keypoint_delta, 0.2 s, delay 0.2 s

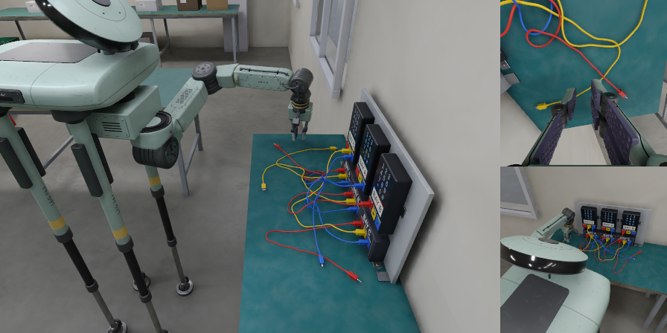R 184 640 1077, 7 98 20, -95 0 32, 21. Base. Camera 777, -1 59 81, 100 2 0

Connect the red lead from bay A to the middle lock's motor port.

R462560584468500526467500477
